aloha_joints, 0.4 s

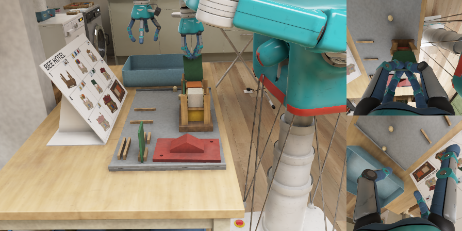R joints 100 57 -77 80 -75 96 -128, 532 -248 245, 1 0 -100, 99 -12 1, 68, tips 0 -41 123, 94 0 111, 0 41 123, -96 0 108. L joints 109 17 -72 82 -72 94 -53, 372 -68 218, -5 3 -100, -78 -62 2, 5, tips 0 9 122, 10 0 122, 0 -9 122, -9 0 123. Torso joints 390. Base. Camera 514 966 515, -6 -89 -45, -100 9 -4
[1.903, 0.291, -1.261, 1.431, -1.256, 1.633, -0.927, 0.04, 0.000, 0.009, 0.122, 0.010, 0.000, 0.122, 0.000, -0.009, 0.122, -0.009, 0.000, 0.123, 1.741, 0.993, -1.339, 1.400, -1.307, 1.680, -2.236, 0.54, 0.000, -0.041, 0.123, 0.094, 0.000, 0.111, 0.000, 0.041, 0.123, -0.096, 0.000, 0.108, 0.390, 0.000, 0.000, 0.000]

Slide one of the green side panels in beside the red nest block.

[1.878, 0.299, -1.299, 1.533, -1.328, 1.567, -0.856, 0.00, 0.000, -0.014, 0.105, -0.022, 0.000, 0.096, -0.001, 0.023, 0.094, 0.025, 0.000, 0.093, 1.740, 0.992, -1.339, 1.399, -1.307, 1.680, -2.236, 0.55, 0.000, -0.041, 0.123, 0.097, 0.000, 0.108, 0.000, 0.041, 0.123, -0.095, 0.000, 0.109, 0.390, 0.000, 0.000, 0.000]
